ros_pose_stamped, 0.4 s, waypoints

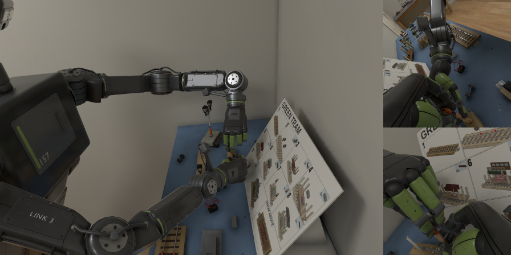R 529 246 80, -13 92 -38, 99 14 0, 2, tips 15 37 124, 24 54 125, 6 54 125, -10 43 56, -22 42 51. L 528 252 126, -2 1 -100, 9 100 1, 2, tips 15 -38 124, 24 -55 124, 6 -55 125, -10 -41 63, -21 -39 57. Base. Camera 571 -480 635, -20 85 -49, 98 14 -14
right_pose: {position: {x: 0.5294, y: 0.2455, z: 0.0803}, orientation: {x: -0.545, y: -0.626, z: -0.365, w: 0.422}}
right_gripper: {position: 0.0021}
right_thumb: {thumb_x: 0.0152, thumb_y: 0.0373, thumb_z: 0.1244}
right_index: {index_x: 0.0242, index_y: 0.0545, index_z: 0.1250}
right_middle: {middle_x: 0.0058, middle_y: 0.0543, middle_z: 0.1245}
right_ring: {ring_x: -0.0103, ring_y: 0.0428, ring_z: 0.0557}
right_little: {little_x: -0.0218, little_y: 0.0416, little_z: 0.0513}
left_pose: {position: {x: 0.5282, y: 0.2515, z: 0.1260}, orientation: {x: -0.046, y: -0.999, z: -0.005, w: 0.011}}
left_gripper: {position: 0.0019}
left_thumb: {thumb_x: 0.0153, thumb_y: -0.0384, thumb_z: 0.1237}
left_index: {index_x: 0.0237, index_y: -0.0555, index_z: 0.1245}
left_middle: {middle_x: 0.0060, middle_y: -0.0552, middle_z: 0.1251}
left_ring: {ring_x: -0.0097, ring_y: -0.0408, ring_z: 0.0634}
left_little: {little_x: -0.0214, little_y: -0.0393, little_z: 0.0573}
base: {forward: 0.0000, left: 0.0000, turn_left: 0.000}

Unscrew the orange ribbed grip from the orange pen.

right_pose: {position: {x: 0.5292, y: 0.2458, z: 0.0803}, orientation: {x: -0.545, y: -0.626, z: -0.365, w: 0.422}}
right_gripper: {position: 0.0000}
right_thumb: {thumb_x: 0.0161, thumb_y: 0.0548, thumb_z: 0.1177}
right_index: {index_x: 0.0226, index_y: 0.0483, index_z: 0.1226}
right_middle: {middle_x: 0.0054, middle_y: 0.0441, middle_z: 0.1194}
right_ring: {ring_x: -0.0106, ring_y: 0.0423, ring_z: 0.0558}
right_little: {little_x: -0.0213, little_y: 0.0411, little_z: 0.0517}
left_pose: {position: {x: 0.5261, y: 0.2519, z: 0.1260}, orientation: {x: 0.205, y: -0.979, z: -0.015, w: 0.009}}
left_gripper: {position: 0.0000}
left_thumb: {thumb_x: 0.0152, thumb_y: -0.0407, thumb_z: 0.1230}
left_index: {index_x: 0.0237, index_y: -0.0539, index_z: 0.1246}
left_middle: {middle_x: 0.0060, middle_y: -0.0524, middle_z: 0.1242}
left_ring: {ring_x: -0.0097, ring_y: -0.0415, ring_z: 0.0606}
left_little: {little_x: -0.0210, little_y: -0.0402, little_z: 0.0555}
